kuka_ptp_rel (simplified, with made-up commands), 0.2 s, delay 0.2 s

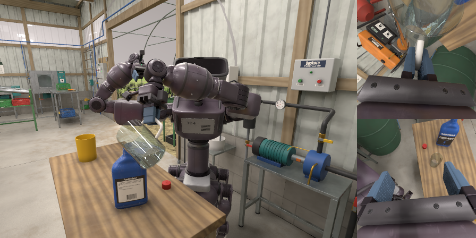R joints 58 96 64 134 -50 97 36, 352 -282 439, 65 51 -57, 67 -74 10, 94. L joints 141 24 -71 59 -106 94 -47, 802 -128 324, 52 3 -86, -81 36 -47, 10. Torso joints 107. Camera 1373 39 473, -96 -13 -24, -14 99 0

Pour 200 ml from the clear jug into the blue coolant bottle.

L: PTP_REL {A1 0.25, A2 -0.25, A3 -0.26, A4 -0.29, A5 -0.11, A6 0.32, A7 -0.31}
L: GRIP(0.1)
